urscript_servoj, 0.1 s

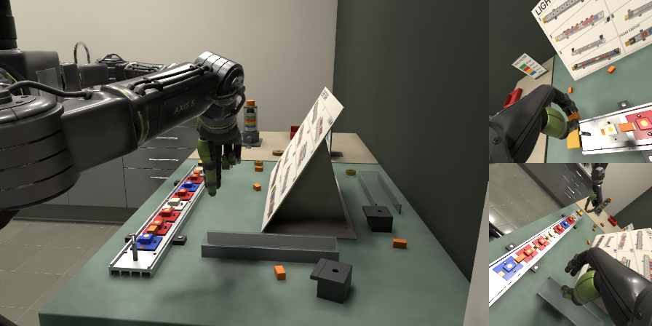R joints 83 67 -75 113 111 -69 -35, 402 -206 130, -1 -2 -100, 18 98 -2, 26, tips 15 26 124, 23 67 125, 6 68 125, -10 40 66, -21 39 60. L joints 94 68 -95 122 60 -65 57, 471 257 98, 1 0 -100, -100 8 -1, 9, tips 15 -33 124, 24 -57 125, 7 -57 126, -10 -42 56, -22 -41 51. Torso joints 375. Base. Camera 306 -889 368, 21 94 -28, 97 -22 0
servoj([1.4505, 1.1627, -1.3080, 1.9768, 1.9350, -1.2087, -0.6134]) # right
rq_move(185) # right
set_thumb([0.015, 0.026, 0.124]) # right
set_index([0.023, 0.067, 0.125]) # right
set_middle([0.006, 0.068, 0.125]) # right
set_ring([-0.010, 0.040, 0.066]) # right
set_little([-0.021, 0.039, 0.060]) # right
servoj([1.6377, 1.1927, -1.6537, 2.1354, 1.0420, -1.1287, 0.9890]) # left
rq_move(232) # left
set_thumb([0.015, -0.033, 0.124]) # left
set_index([0.024, -0.057, 0.125]) # left
set_middle([0.007, -0.057, 0.126]) # left
set_ring([-0.010, -0.042, 0.056]) # left
set_little([-0.022, -0.041, 0.051]) # left
set_torso([0.375])
set_base([0.000, 0.000, 0.0000])

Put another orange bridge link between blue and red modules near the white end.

servoj([1.4532, 1.1622, -1.3065, 1.9762, 1.9366, -1.2114, -0.6121]) # right
set_index([0.024, 0.068, 0.125]) # right
servoj([1.6534, 1.1409, -1.6636, 2.2374, 1.0369, -1.1553, 1.0443]) # left
rq_move(255) # left
set_thumb([0.017, -0.053, 0.117]) # left
set_index([0.022, -0.048, 0.121]) # left
set_middle([0.006, -0.046, 0.120]) # left
set_ring([-0.011, -0.043, 0.055]) # left
set_little([-0.021, -0.041, 0.051]) # left
set_torso([0.374])
set_base([0.000, 0.000, 0.0001])
